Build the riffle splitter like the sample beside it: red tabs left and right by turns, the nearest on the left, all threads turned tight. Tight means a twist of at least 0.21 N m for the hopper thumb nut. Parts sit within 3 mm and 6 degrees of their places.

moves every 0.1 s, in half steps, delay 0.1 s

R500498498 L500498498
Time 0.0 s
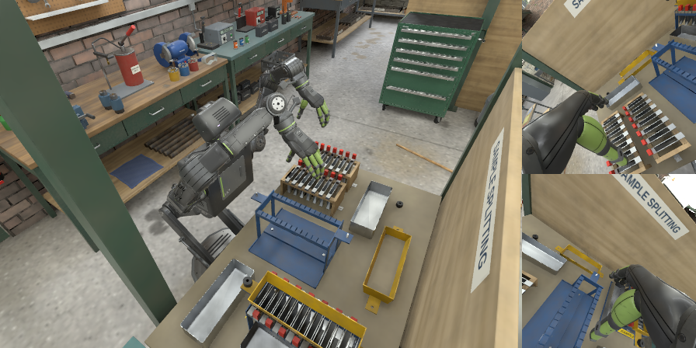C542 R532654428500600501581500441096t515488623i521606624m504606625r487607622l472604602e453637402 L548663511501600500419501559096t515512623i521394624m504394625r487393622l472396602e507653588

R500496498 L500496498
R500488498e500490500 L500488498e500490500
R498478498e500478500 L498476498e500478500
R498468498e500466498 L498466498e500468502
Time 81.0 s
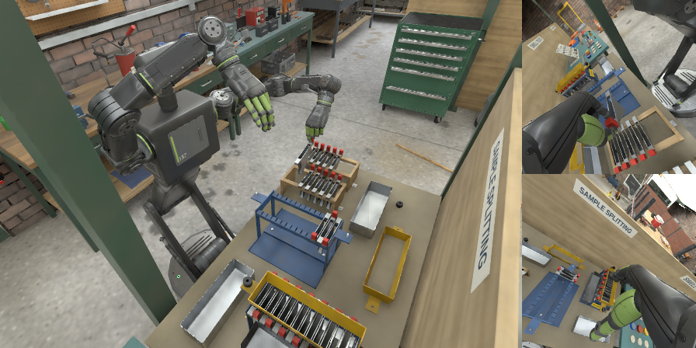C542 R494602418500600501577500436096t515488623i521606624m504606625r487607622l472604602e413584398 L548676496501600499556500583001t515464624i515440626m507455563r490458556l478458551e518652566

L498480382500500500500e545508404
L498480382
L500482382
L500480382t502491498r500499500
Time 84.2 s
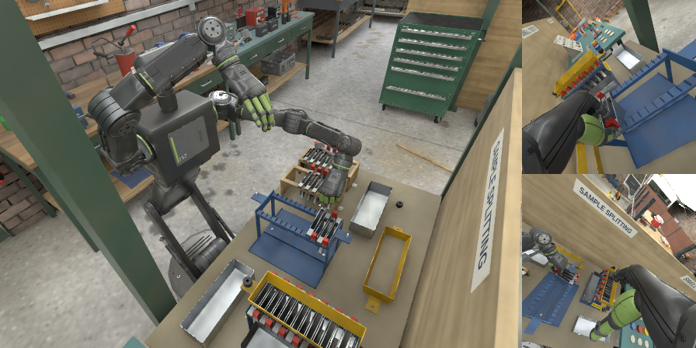C542 R494602418500600501577500436096t515488623i521606624m504606625r487607622l472604602e413584399 L554699428501600499557500582002t515465625i516440626m507455563r490457556l478458551e530663508

hold
L496496499
L496502499
L496510501
L496522501
L498528500
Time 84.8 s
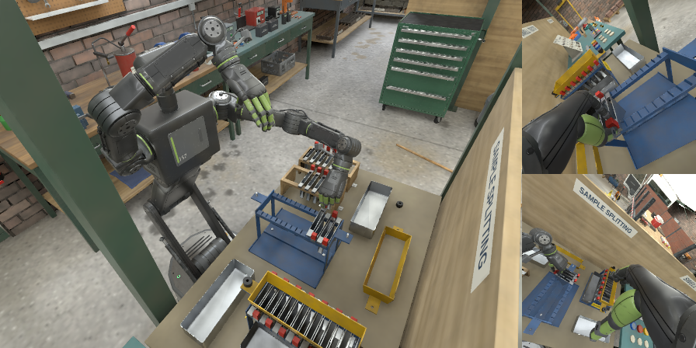C542 R494602418500600501577500436096t515488623i521606624m504606625r487607622l472604602e413584399 L553700428501600499557500582002t515465625i516440626m507455563r490457556l478458551e529663508

L498524500
L496516501
L496512501
L498508500
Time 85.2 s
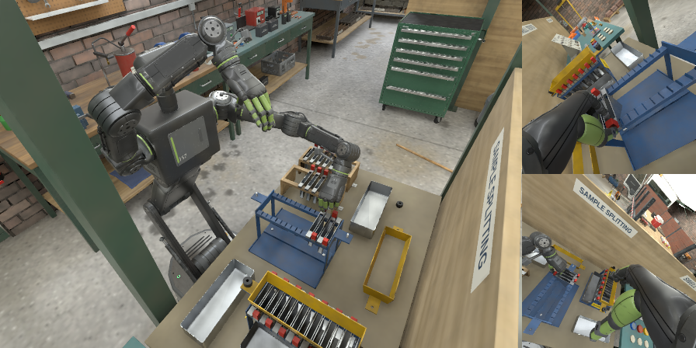C542 R494602418500600501577500436096t515488623i521606624m504606625r487607622l472604602e413584399 L553705428501600499557501582002t515465625i516441625m507455563r490457556l478458551e529666508

L498502500
hold
hold
hold
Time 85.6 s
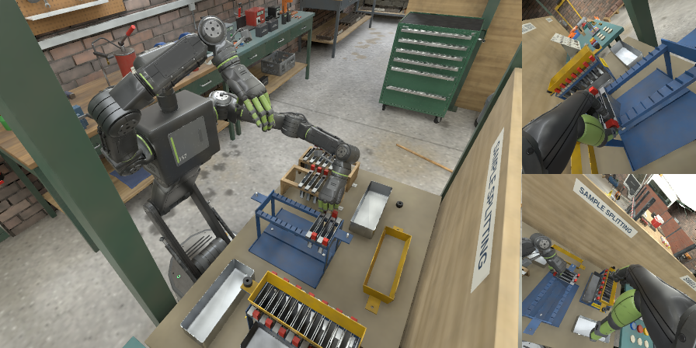C542 R494602418500600501577500436096t515488623i521606624m504606625r487607622l472604602e413584399 L553707428501600499557501582002t515466625i516441625m507455563r490457556l478458551e529666508

Lt500494498i501505498
L496498499t500499500i500501500
Lt500502500i500498500
L496492501t500504500i499496500
L498470500t500508500i499491500m500500502r500501502l500501501
L498446502500498500500t500507499m500503504r500500504l501503503
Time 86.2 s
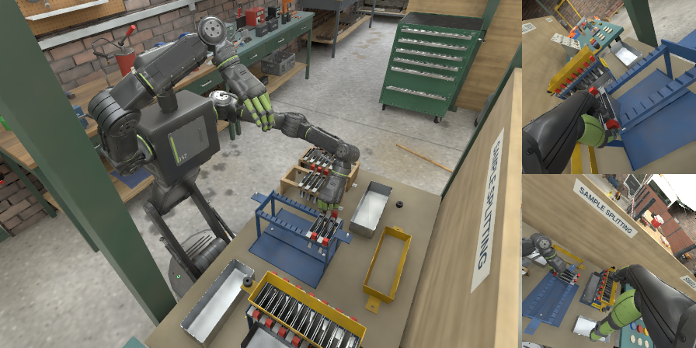C542 R494602418500600501577500436096t515488623i521606624m504606625r487607622l472604602e413584399 L553706428501600499557500582007t515469625i516438625m507455563r490457556l478458551e529666508

L503436518500486500500i500496500m500500505r500501503l500501504
L509440537500470500500t500501500m500502505r500502506l500501503e512476555
L516462554500456500500m499500507r500502505l500499504
L521488565500448500500t500499500r500500504l501501505
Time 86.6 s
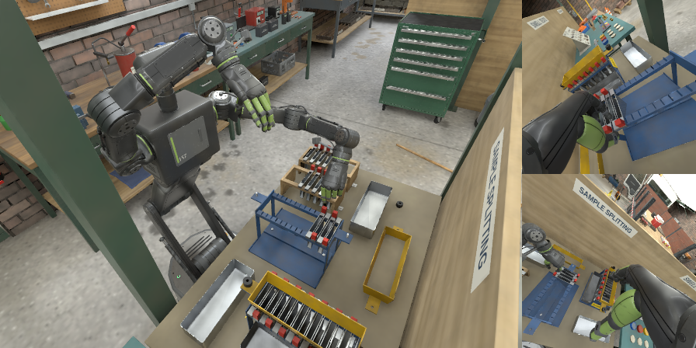C542 R494602418500600501577500436096t515488623i521606624m504606625r487607622l472604602e413584399 L555694433501600499544500590015t515474624i515432625m507457568r490459562l478460555e531662514

L521502569500444500500m500499504r500500502
L521500567500444500500r500500502
L521500565500444500500m500499502
L521500565500444500500m500500501
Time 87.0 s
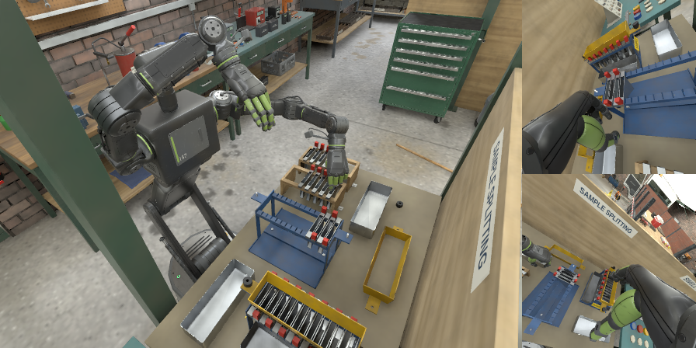C542 R494602419500600501577500436096t515488623i521606624m504606625r487607622l472604602e413584399 L561694448501600499503501600014t515473624i515432625m507456573r490459565l479461559e530662535

L523500567500444500500
L523502569500446502500
L521502569500446502500
L521500567500444500500
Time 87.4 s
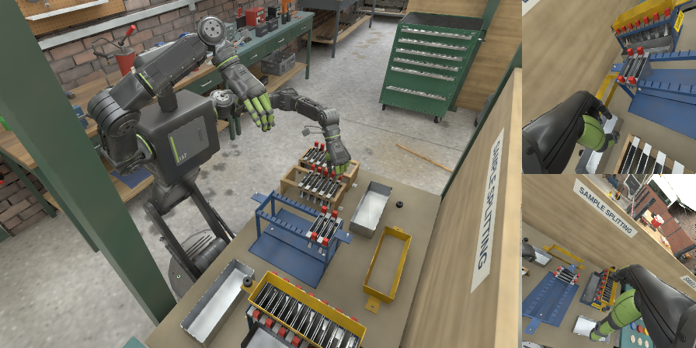C542 R494602418500600501577500436096t515488623i521606624m504606625r487607622l472604602e413584398 L566695463501600499461501592014t515473624i515433625m507457574r490459566l479461559e525660551

L521500567502444500500
L523502567502444500500
L522504565500444500500
L521504565500444500500
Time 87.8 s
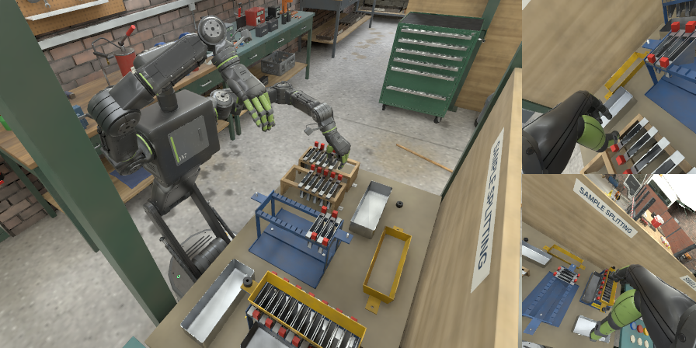C542 R494602418500600501577500436096t515488623i521606624m504606625r487607622l472604602e413584398 L572695478501600500427501568014t515473624i515433625m507457574r490459566l479461559e520656562

L521502567500444500500
L523502567500444500500
L523502567500444500500
L521504567500444500500
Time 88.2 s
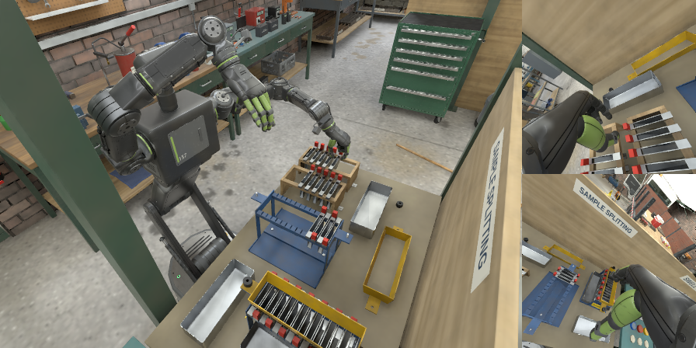C542 R494602418500600501577500436096t515488623i521606624m504606625r487607622l472604602e413584398 L577697493501600500405501531014t515473624i515433625m507457574r490459566l479461559e516654568

L521504567500444500500
L523504567502444500500
L523504567502444500500
L521504567500446500500
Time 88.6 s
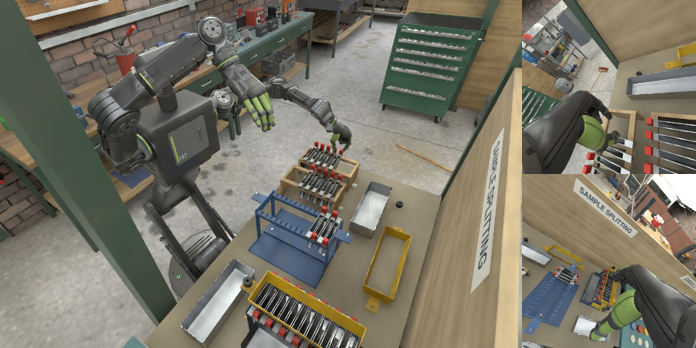C542 R494602418500600501577500436096t515488623i521606624m504606625r487607622l472604602e413584398 L583698509501600500401500489014t515473624i515433625m507457574r490459566l479461559e515653570

L521504567500446500500
L521504567502444500500
L523506567502444500500e510502488
L523508567500444500500
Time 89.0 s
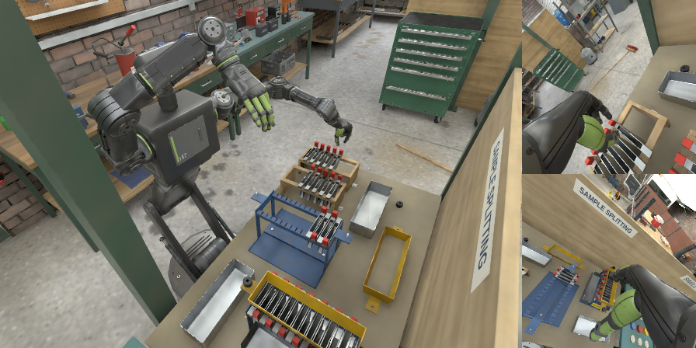C542 R494602418500600501577500436096t515488623i521606624m504606625r487607622l472604602e413584398 L588700524500600500414500449014t515473624i515433625m507457574r490459566l479461559e515654570

L523512567500444500500
L520526563502448500500
L512552542502466500500
L504574520500484500500
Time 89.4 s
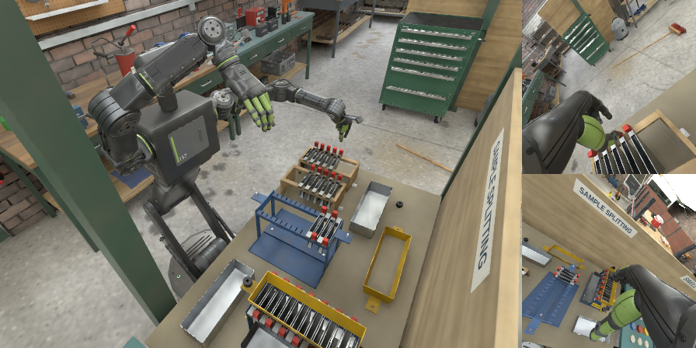C542 R494602418500600501577500436096t515488623i521606624m504606625r487607622l472604602e413584398 L593705538500600499441500419014t515473624i515433625m507457574r490459566l479461559e517655566

L499566506
L496544501
L496524499
L496512499
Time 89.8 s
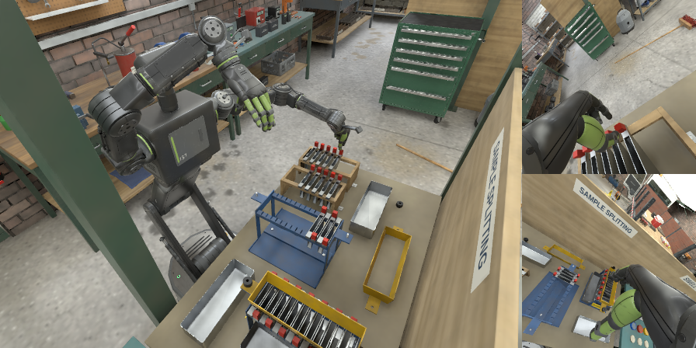C542 R494602418500600501577500436096t515488623i521606624m504606625r487607622l472604602e413584398 L594719539500600499444499417014t515473624i515433625m507457574r490459566l479461559e518659565

hold
L498498500
hold
hold
L498510498
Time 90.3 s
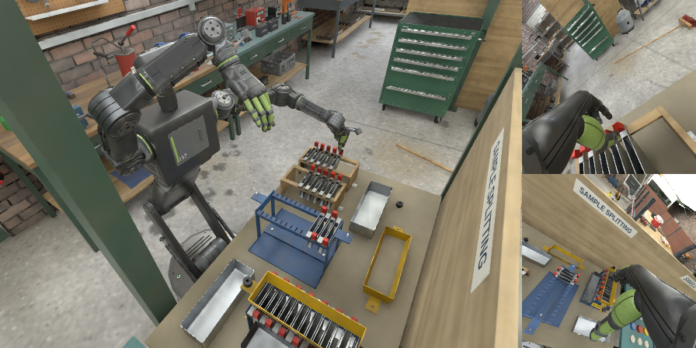C542 R494602418500600501577500436096t515488623i521606624m504606625r487607622l472604602e413584398 L594720539500600499444499417014t515473624i515433625m507457574r490459566l479461559e518660565

L498524498502498500500
L498524498
L498516500
L498508500
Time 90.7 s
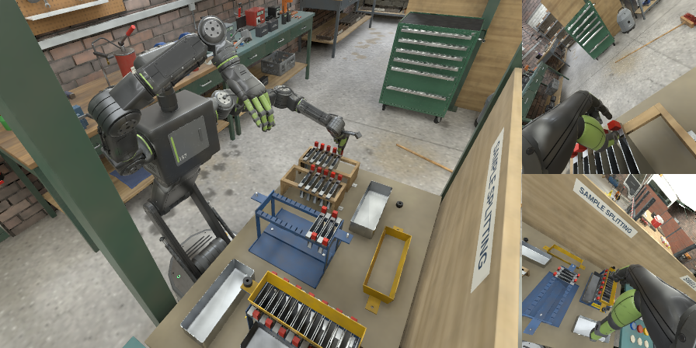C542 R494602418500600501577500436096t515488623i521606624m504606625r487607622l472604602e413584398 L594725539500600500445500417014t515473624i515433625m507457574r490459566l479461559e519662563

L498504498
hold
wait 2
Lt500496500i500505500
hold
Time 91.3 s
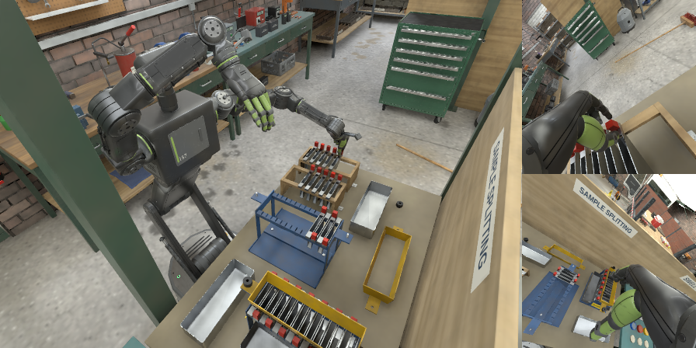C542 R494602418500600501577500436096t515488623i521606624m504606625r487607622l472604602e413584398 L594726539500600500445500417014t515473624i515433625m507457574r490459566l479461559e519662563

Lt500496500i500505500
Lt499496500i500505500
Li500505500
Lt500496500i501505500
